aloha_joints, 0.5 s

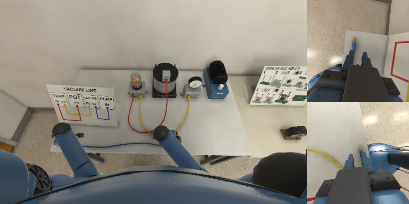R joints -37 -12 102 -24 -110 127, 299 -158 63, -3 -50 -87, -100 7 -1, 28. L joints 39 -4 96 -21 -71 48, 348 530 65, 6 49 -87, 99 -12 0, 28. Torso joints 838. Base. Camera 98 -2 897, 51 -2 -86, -3 -100 0
[0.679, -0.078, 1.679, -0.370, -1.237, 0.832, 0.30, -0.643, -0.202, 1.786, -0.417, -1.913, 2.215, 0.30, 0.838, 0.000, 0.000, 0.000]

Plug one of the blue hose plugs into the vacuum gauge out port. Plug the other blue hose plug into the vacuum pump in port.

[0.728, -0.037, 1.618, -0.388, -1.218, 0.862, 0.30, -0.644, -0.197, 1.781, -0.408, -1.926, 2.228, 0.30, 0.838, 0.000, 0.000, 0.000]
